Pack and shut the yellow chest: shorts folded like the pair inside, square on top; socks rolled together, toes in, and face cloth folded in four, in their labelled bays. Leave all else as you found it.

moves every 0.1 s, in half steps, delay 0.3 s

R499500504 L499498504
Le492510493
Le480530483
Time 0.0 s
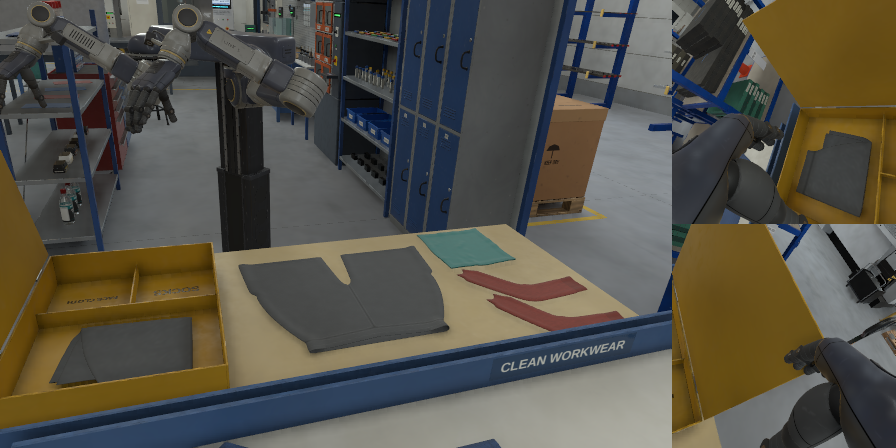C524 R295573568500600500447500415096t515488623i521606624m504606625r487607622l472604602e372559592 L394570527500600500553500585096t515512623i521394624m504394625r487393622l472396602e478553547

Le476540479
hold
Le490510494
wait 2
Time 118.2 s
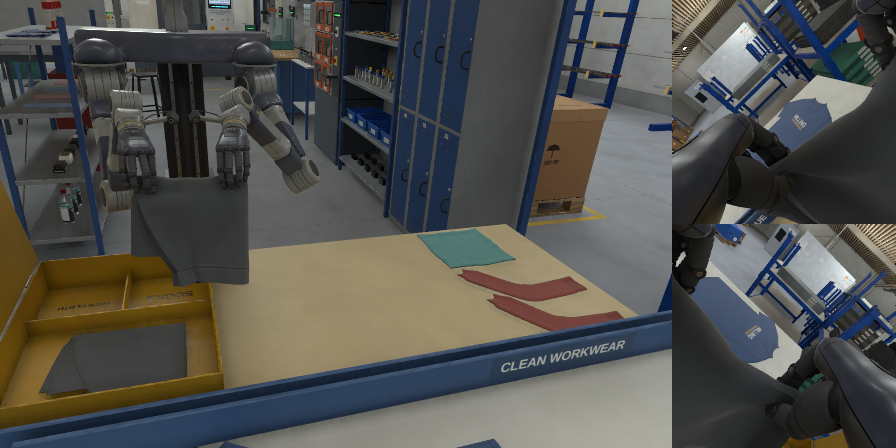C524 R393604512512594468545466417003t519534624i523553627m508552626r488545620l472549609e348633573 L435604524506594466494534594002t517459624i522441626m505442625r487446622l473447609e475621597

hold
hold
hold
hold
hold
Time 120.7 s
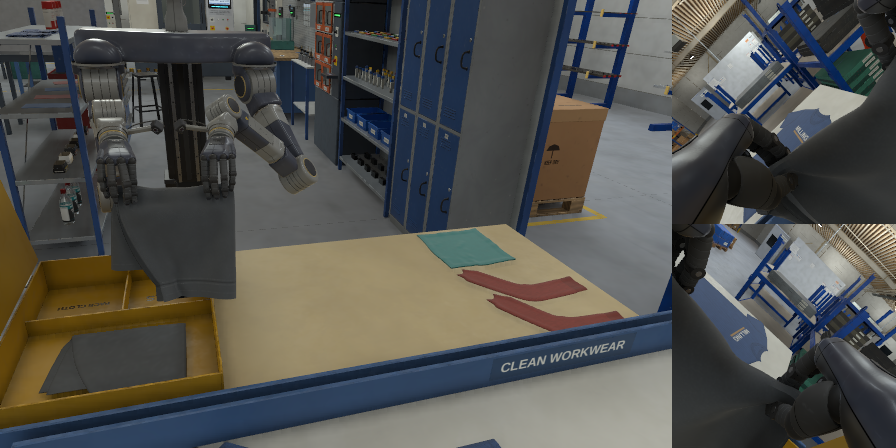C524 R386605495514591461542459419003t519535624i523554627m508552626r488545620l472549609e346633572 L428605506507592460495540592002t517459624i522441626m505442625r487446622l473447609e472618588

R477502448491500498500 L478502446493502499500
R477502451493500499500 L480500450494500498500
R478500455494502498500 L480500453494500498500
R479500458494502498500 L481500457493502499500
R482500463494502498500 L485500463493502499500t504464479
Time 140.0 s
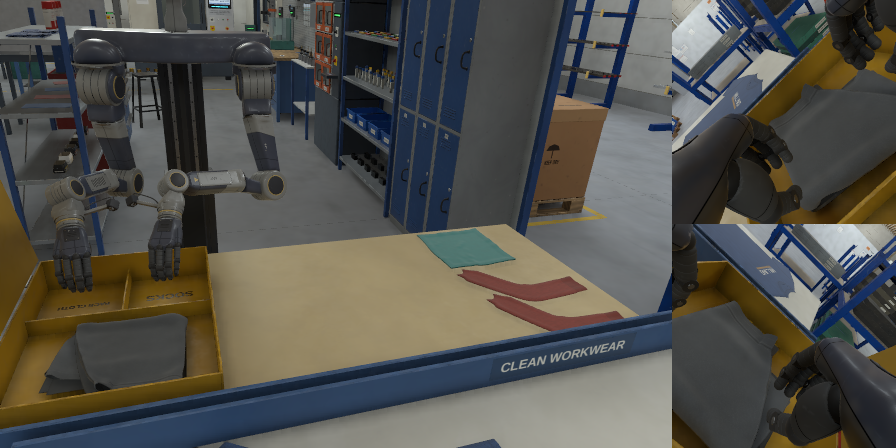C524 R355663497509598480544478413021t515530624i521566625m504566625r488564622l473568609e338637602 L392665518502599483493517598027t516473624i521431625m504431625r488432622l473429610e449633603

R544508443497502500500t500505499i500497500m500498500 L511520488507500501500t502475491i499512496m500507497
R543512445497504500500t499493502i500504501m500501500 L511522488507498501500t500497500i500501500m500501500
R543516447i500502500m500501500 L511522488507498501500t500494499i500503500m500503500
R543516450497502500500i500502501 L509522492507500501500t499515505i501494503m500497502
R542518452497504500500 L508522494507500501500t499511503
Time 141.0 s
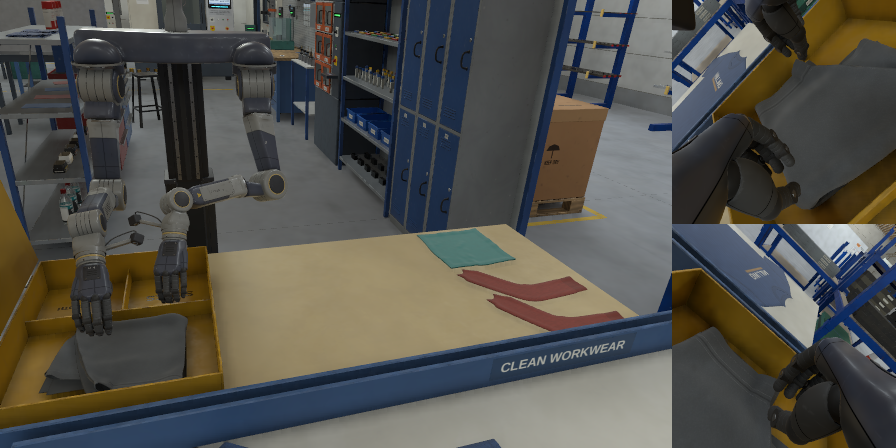C524 R379671467508597477539476411016t515532624i521562626m504562625r488563622l472565609e339634573 L397677511500600497492503600018t515470624i521436626m504436625r488435622l473433610e450631596

R525524474497502500500 L503524500
R521526476497504500500 L502524501
R520532480 L502522501
R519538485 L503522500
R515544489 L503520500
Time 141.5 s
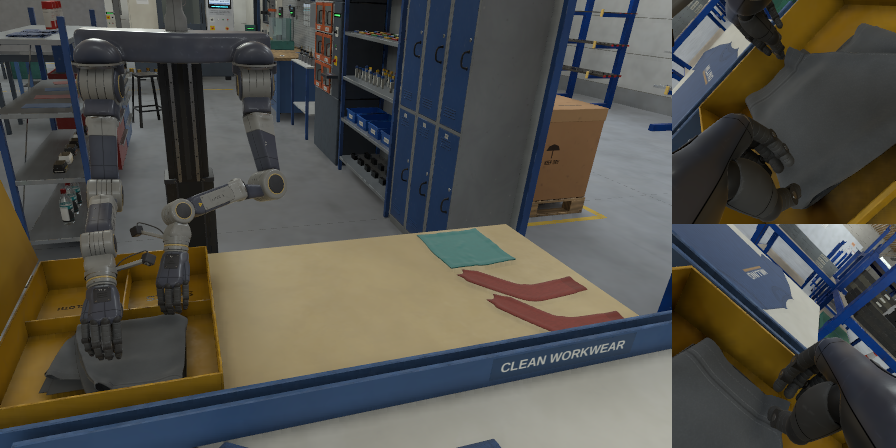C524 R387678457507597475537474411016t515532624i521562626m504562625r488563622l472565609e343631564 L397684510500600500492500600019t515470624i521436625m504436625r488435622l473433610e449631596

R512546489 L500518500
R511544491 L499516502e502496491
R510540495 L500514503
R504524498 L502508501
hold
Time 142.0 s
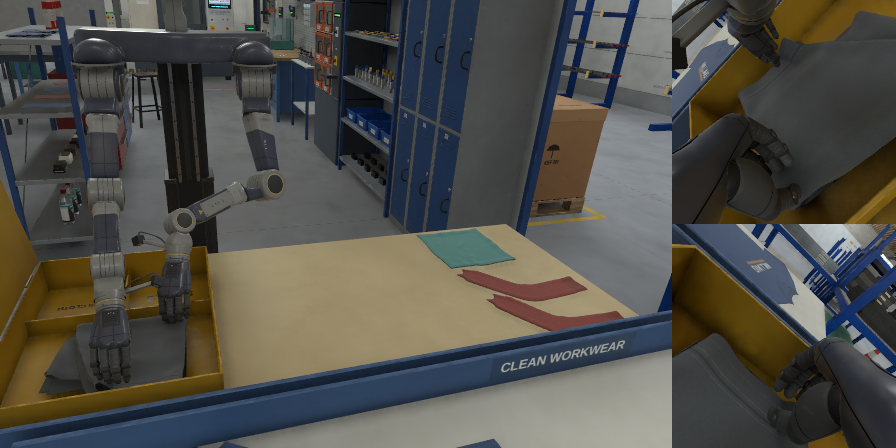C524 R391690452507597475536474410016t515532624i521562626m504562625r488563622l472565609e347626556 L398690510500600500492500600019t515470624i521436625m504436625r488435622l473433610e449630595

hold
hold
R493506502t501499501
R489506501
R483508501
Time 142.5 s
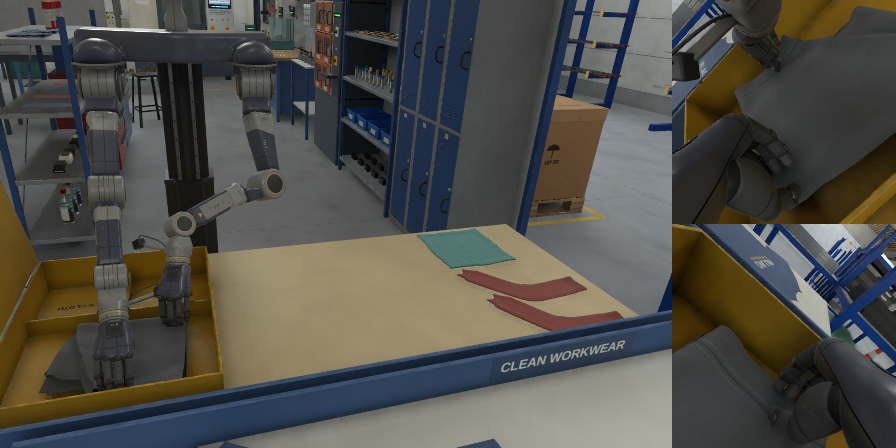C524 R392694452507596475536474410015t515532624i521562626m504562625r488563622l472565609e348625554 L398692510500600499492501600019t515470624i521436625m504436625r488435622l473433610e449630595

R479512500
R476512497t497497501
R473514498t495496501
R471514496t493494501
R470514498t492493501
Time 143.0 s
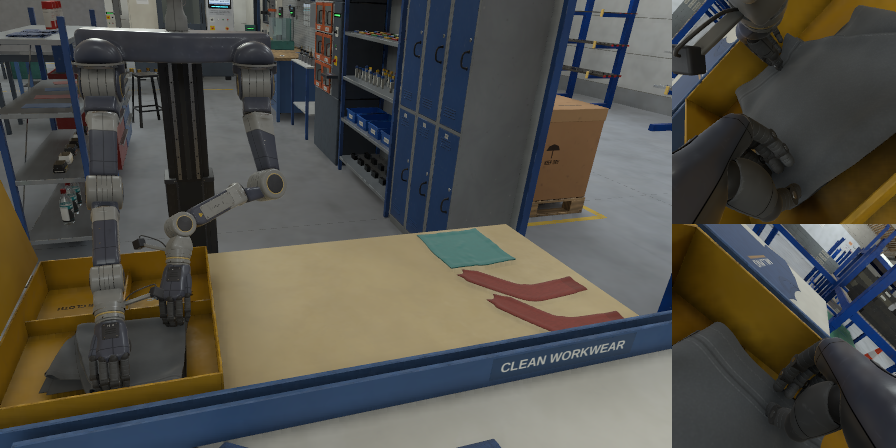C524 R389694451508596475536474411013t520534624i521562626m504562625r488563622l472565609e346625554 L398692510500600499492501600019t515470624i521436625m504436625r488435622l473433610e449630595

R467514498502500501500t491492502
R467514498t490491502 L499500502
R469514499t489490502
R469516499t488488502
R469516499t488487502
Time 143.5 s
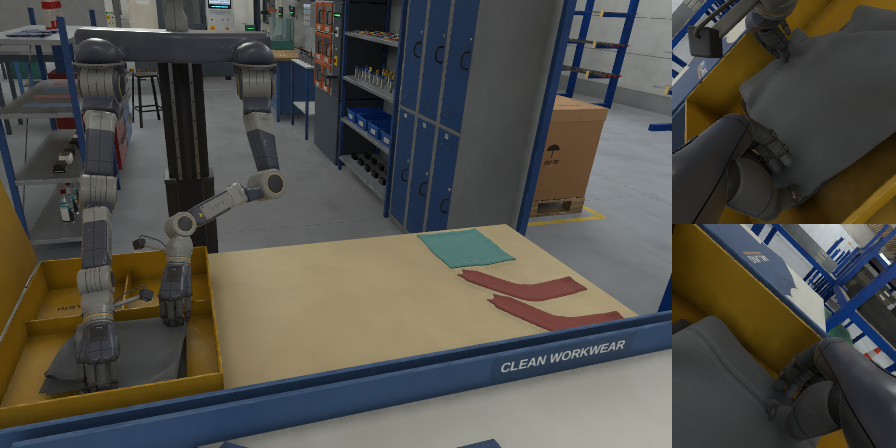C524 R383694449508596474536473411011t520536623i521562626m504562625r488563622l472565609e341624552 L398692510500600499492501600019t515470624i521436625m504436625r488435622l473433610e449630595

R466516500t487486502
R467516501t487486502
R469516502t487485501
R472518502t486485501
R473518503t486484501
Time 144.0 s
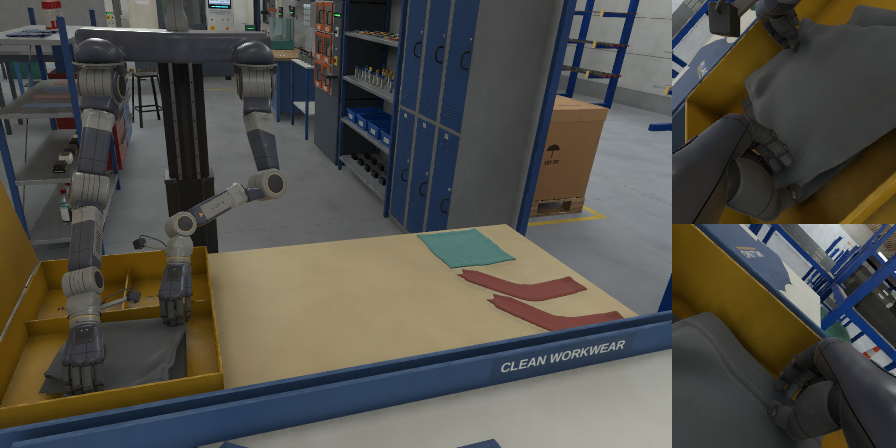C524 R377694446508596474536473410012t518536624i521562626m504562625r488563622l472565609e337623549 L398692510500600499492501600019t515470624i521436625m504435626r488435622l473433610e449630595

R473516506t486484501
R476518506t486483501
R482518508
Rt488484501
Rt489483501
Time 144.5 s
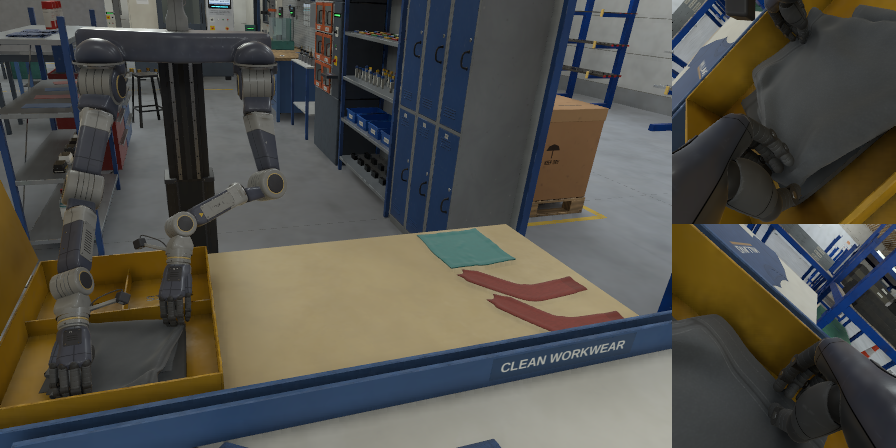C524 R372694445508596474535473410014t514534623i521562626m504562625r488563622l472565609e335621548 L398692510500600499492501600020t515470624i521436625m504435626r488435622l473433610e449630595

Rt489483502
hold
Rt496491502i500498500r500496500l500495500
R494518513t500502499i500495498m500498499r500493500l500493500
R497514516t501506498i500493498m500497499l500494500
R504510517t500502499i500496499r500496500
R511506512i500499500m500499500
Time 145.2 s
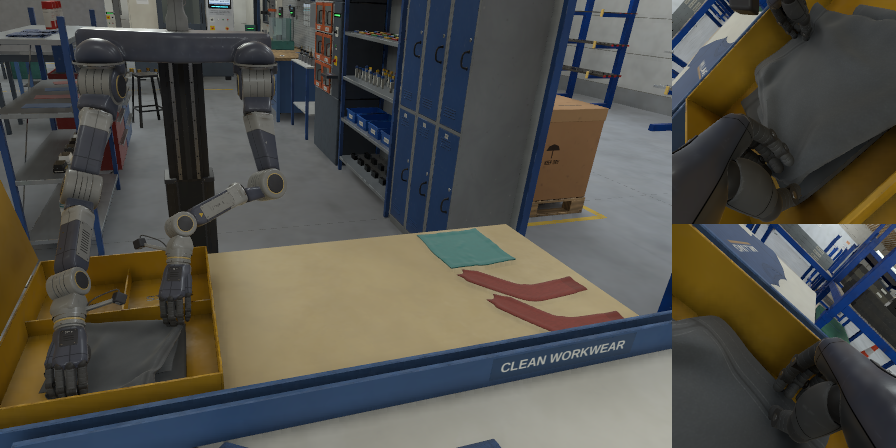C524 R371694444508596474535473410013t515533624i521561626m504562625r488561622l472562609e335621548 L398692511500600499492501600020t515470624i521436625m504435626r488435622l473433610e449630595

R515504513t500496501
R518506516t501496502i500501501l500499500
R521506516501498498500t501495502
R521506516
R519508514m500500501r500499500l500499500
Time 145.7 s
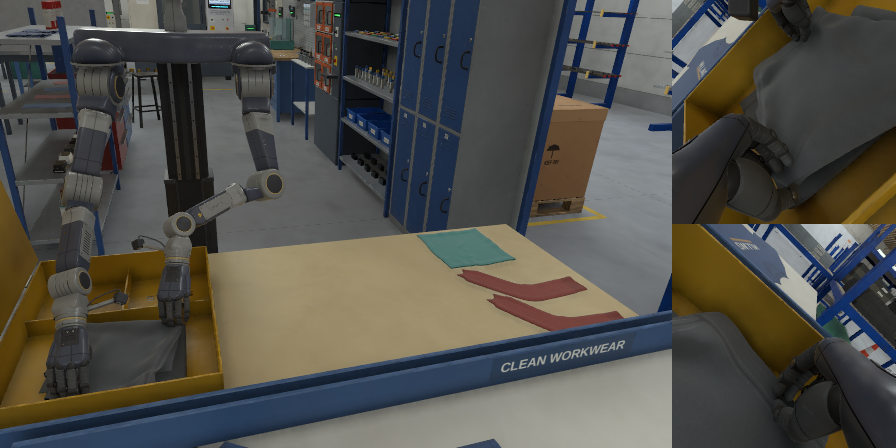C524 R372695446507596475536474410004t514539621i521557624m504560624r488555622l472558609e335623550 L397692510500600500492500600019t515470624i521436625m504435625r488435622l473433610e449630595

R521508516t502494502
R522508517
R522508517r500499500
R521510516
R522510517
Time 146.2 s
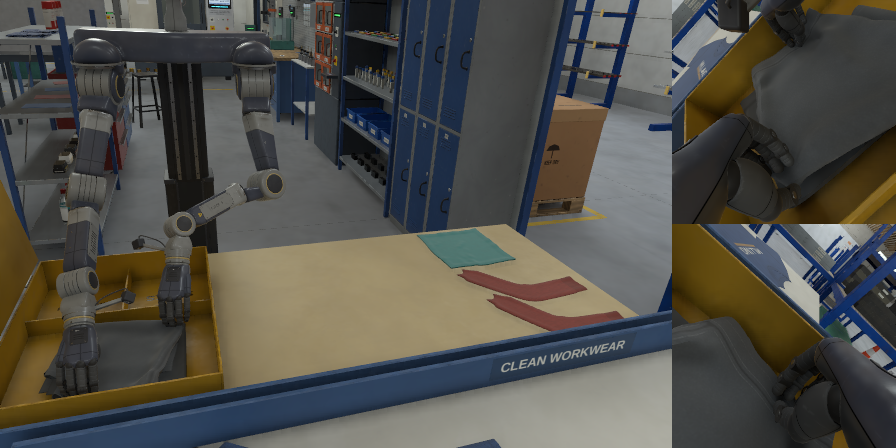C524 R376695447508596474536473411005t512539622i521557625m504560625r488555622l472556609e338624551 L397692510500600499492500600019t515470624i521436625m504435625r488435622l473433610e449630595

R522510517
R521510516
R520510517
R518512516
R518512516l501499500
